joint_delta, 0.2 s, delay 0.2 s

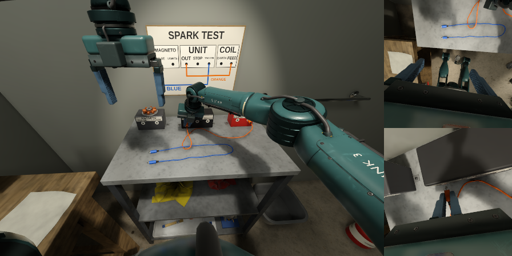R joints 95 -6 -103 44 -83 61 -137, 636 81 53, 33 23 -92, 16 -97 -18, 11. L joints 143 38 -111 100 -48 97 -123, 383 164 293, 0 0 -100, 0 -100 0, 110. Torso joints 335. Camera 116 8 417, 80 7 -60, 9 -100 0

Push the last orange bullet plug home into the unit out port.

R490475507441508506465489 L500500500499500500499500
